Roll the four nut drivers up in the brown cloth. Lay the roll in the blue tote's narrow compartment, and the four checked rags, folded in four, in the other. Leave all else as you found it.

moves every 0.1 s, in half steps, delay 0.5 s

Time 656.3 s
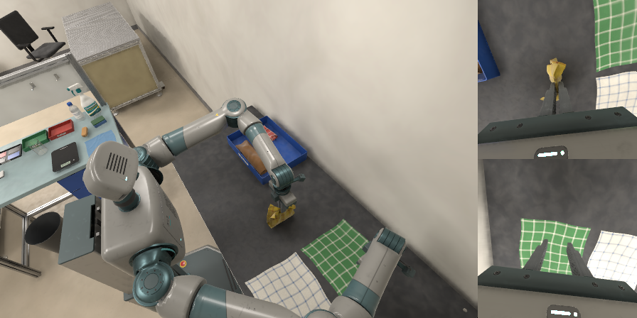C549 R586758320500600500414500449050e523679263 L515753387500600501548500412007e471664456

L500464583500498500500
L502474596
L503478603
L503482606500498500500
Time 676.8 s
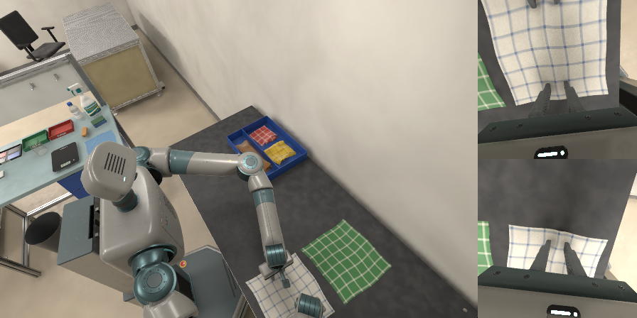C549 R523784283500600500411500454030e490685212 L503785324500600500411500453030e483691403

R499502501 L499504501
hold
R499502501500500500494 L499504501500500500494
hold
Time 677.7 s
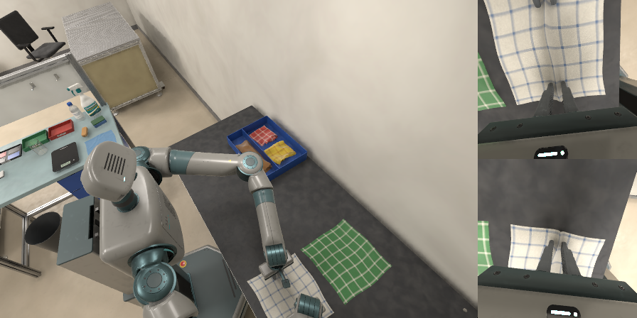C549 R523784283500600500411500454020e490685212 L503785324500600500412500453020e483691403

L499504501500500500500
R499502501500500500495 L499502501500500500495
hold
L499504501500500500497
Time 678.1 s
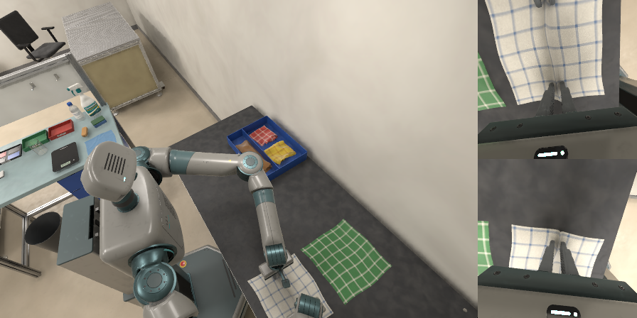C549 R523784283500600500411500454015e490685212 L503784324500600500412500453015e483691403

hold
R499504501500500500497 L499504501500500500497
L499502501
R499502501 L497502503500500500505
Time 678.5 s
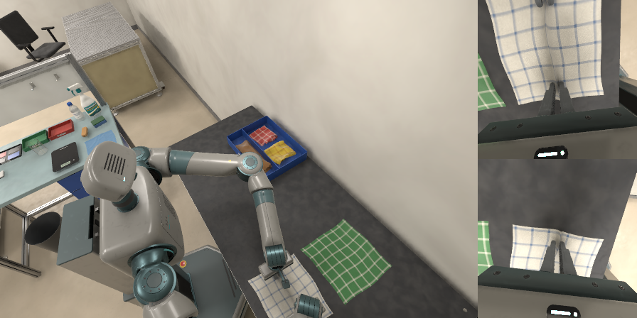C549 R523784283500600500411500454011e490685212 L503784324500600500411500453011e483691403

hold
R499502501500500500495 L497504503500500500495
hold
hold
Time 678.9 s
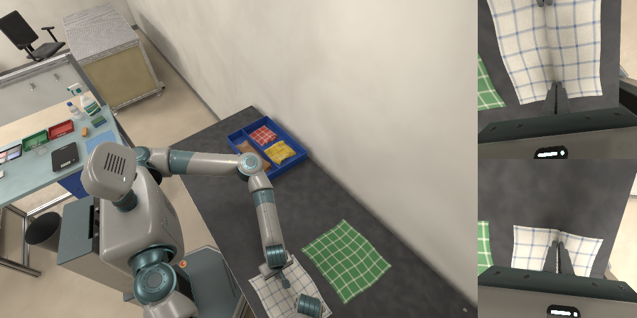C549 R523784283500600500411500454006e490685212 L503785324500600500412500453002e483691402

hold
hold
hold
R500504500 L499502501
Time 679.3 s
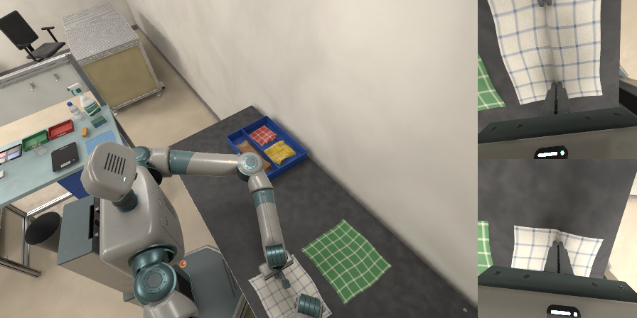C549 R523784283500600500411500454002e490685212 L503785324500600500412500453002e483691403

hold
hold
R499502501
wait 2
R499498501 L497498503
R500494500 L497494503
R500484500 L497484503
R499476501 L497476503
R497468500 L497468503499502499500
R497466500 L496466501
R497458500500502500500 L497458503
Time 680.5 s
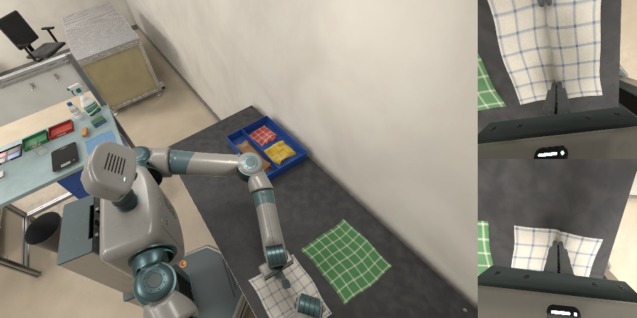C549 R523784283500600500411500454002e490685212 L503784324500600500411500453002e483691403

R499450501 L497450503
R500442503 L496442504
R500436503 L496436504
R499432504 L496432507
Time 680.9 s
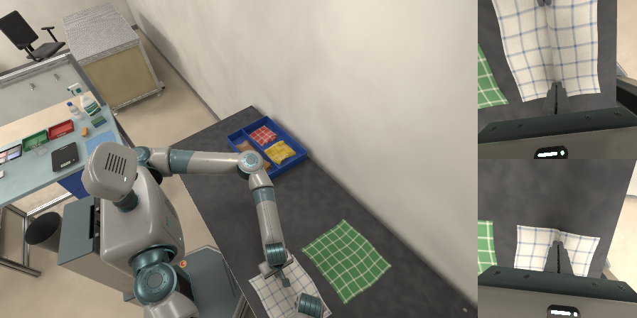C549 R523779283500600500411500454002e489684211 L503779324501600500411500454002e484689404

R497430506499498499500 L496432510501498501500e503456509
R496430513 L493430515e503450511
R493430524 L490432524e501454521
R491434537500498500500 L485434537501498501500
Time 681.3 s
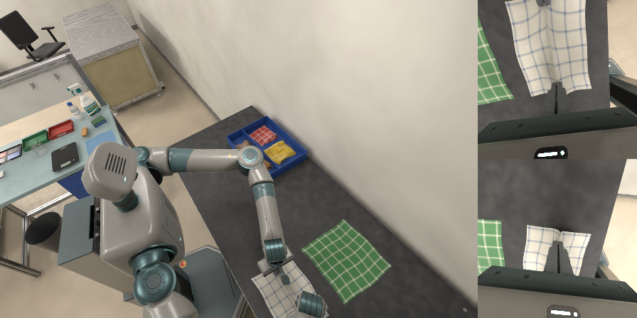C549 R524771283500600500411500454002e488681209 L503771324501600499411501454002e484683406

R487442547 L482442548
R481456561499498501500 L477456559500496500500
R478470572499498501500 L471470570
R474480582e560494559 L468482582
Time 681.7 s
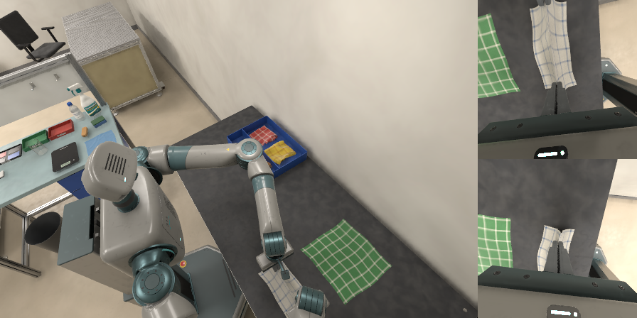C549 R523759285500600500411501454002e488678209 L502759326501600500411500453002e485675408

R471488587500498500500e560496562 L466488589
R468492590e563494570 L465492590501498501500
R466494592500498500500e561502571 L465494590
R465494590e561502580 L464494589
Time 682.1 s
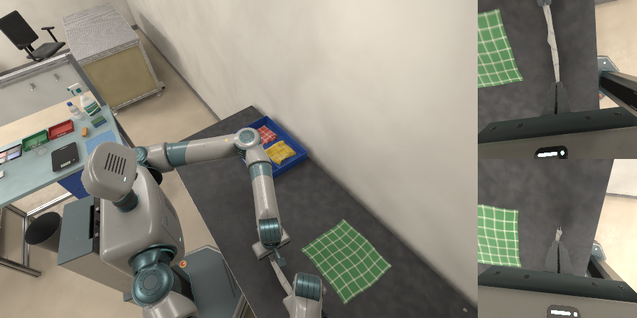C549 R521751294500600500412500453002e494676214 L499751335501600499412501452002e484670418

R465496590500498500500 L465494590
R465498590 L462496590
R464498592 L462498590501498501500e465492584
R464500592 L462500590e462490582
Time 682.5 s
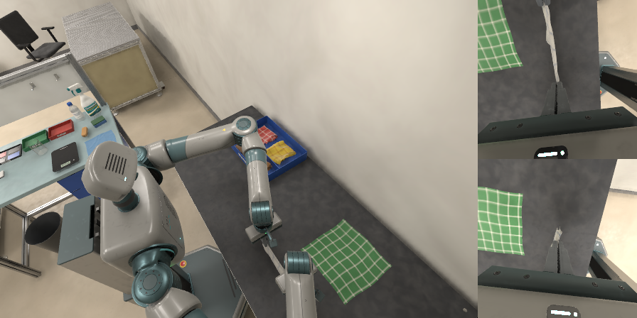C549 R516749309500600500412500452002e504675226 L493750350501600499413501451002e481668433

R464500592500498500500 L462500590
R462502590 L461500589501498501500
R462502590 L459500587
R462502590500498500500 L459502587
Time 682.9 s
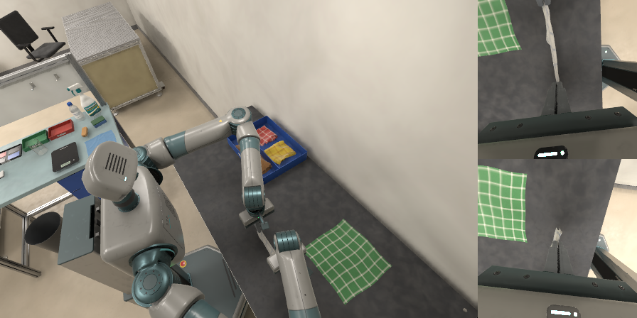C549 R510749324500600500413500451002e513676240 L487749365501600499413501451002e475667448

R462504590 L461504589501498501500
R465506590 L461506589
R465508587e520504606 L462506587
R471510576e515506589 L468508573
